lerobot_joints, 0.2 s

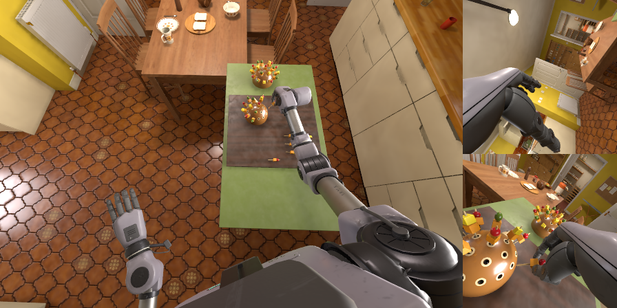R joints 27 19 66 18 -53 5, 636 -440 109, 9 6 -99, 98 -20 7, 2, tips 13 34 123, 21 56 125, 5 45 63, -12 43 56, -28 40 51. L joints -49 22 130 -83 -24 71, 331 315 261, 68 42 -60, -73 29 -62, 96, tips 15 12 123, 26 -105 124, 5 -106 125, -16 -106 122, -40 -102 103. Torso joints 636. Base. Camera 209 -18 840, 29 -11 -95, -35 -94 0
{"right_j1.pos": 27.3, "right_j2.pos": 18.8, "right_j3.pos": 65.6, "right_j4.pos": 17.5, "right_j5.pos": -52.8, "right_j6.pos": 5.1, "right_grip.pos": 2, "right_thumb_x.pos": 13.4, "right_thumb_y.pos": 33.6, "right_thumb_z.pos": 123.4, "right_index_x.pos": 21.2, "right_index_y.pos": 55.6, "right_index_z.pos": 124.7, "right_middle_x.pos": 5.0, "right_middle_y.pos": 44.9, "right_middle_z.pos": 62.8, "right_ring_x.pos": -11.8, "right_ring_y.pos": 42.9, "right_ring_z.pos": 55.6, "right_little_x.pos": -27.8, "right_little_y.pos": 40.3, "right_little_z.pos": 50.7, "left_j1.pos": -48.6, "left_j2.pos": 22.5, "left_j3.pos": 130.0, "left_j4.pos": -83.2, "left_j5.pos": -23.9, "left_j6.pos": 71.4, "left_grip.pos": 100, "left_thumb_x.pos": 15.0, "left_thumb_y.pos": 12.0, "left_thumb_z.pos": 123.1, "left_index_x.pos": 25.9, "left_index_y.pos": -105.4, "left_index_z.pos": 124.4, "left_middle_x.pos": 5.0, "left_middle_y.pos": -106.2, "left_middle_z.pos": 125.3, "left_ring_x.pos": -16.1, "left_ring_y.pos": -106.3, "left_ring_z.pos": 121.7, "left_little_x.pos": -39.7, "left_little_y.pos": -102.0, "left_little_z.pos": 103.2, "t1.pos": 635.9, "forward.pos": 0.0, "left.pos": 0.0, "turn_left.pos": 0.0}

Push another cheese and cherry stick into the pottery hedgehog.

{"right_j1.pos": 37.3, "right_j2.pos": 16.7, "right_j3.pos": 49.1, "right_j4.pos": 18.7, "right_j5.pos": -48.3, "right_j6.pos": -7.9, "right_grip.pos": 0, "right_thumb_x.pos": 20.5, "right_thumb_y.pos": 56.8, "right_thumb_z.pos": 114.3, "right_index_x.pos": 19.2, "right_index_y.pos": 31.8, "right_index_z.pos": 112.5, "right_middle_x.pos": 5.0, "right_middle_y.pos": 44.9, "right_middle_z.pos": 62.8, "right_ring_x.pos": -11.7, "right_ring_y.pos": 43.2, "right_ring_z.pos": 55.3, "right_little_x.pos": -27.6, "right_little_y.pos": 40.6, "right_little_z.pos": 50.5, "left_j1.pos": -48.6, "left_j2.pos": 22.6, "left_j3.pos": 130.0, "left_j4.pos": -83.1, "left_j5.pos": -24.0, "left_j6.pos": 71.5, "left_grip.pos": 100, "left_thumb_x.pos": 15.0, "left_thumb_y.pos": 11.9, "left_thumb_z.pos": 123.1, "left_index_x.pos": 25.9, "left_index_y.pos": -105.4, "left_index_z.pos": 124.4, "left_middle_x.pos": 5.0, "left_middle_y.pos": -106.2, "left_middle_z.pos": 125.3, "left_ring_x.pos": -16.1, "left_ring_y.pos": -106.3, "left_ring_z.pos": 121.7, "left_little_x.pos": -39.7, "left_little_y.pos": -102.0, "left_little_z.pos": 103.2, "t1.pos": 635.9, "forward.pos": -0.1, "left.pos": -0.1, "turn_left.pos": 0.0}
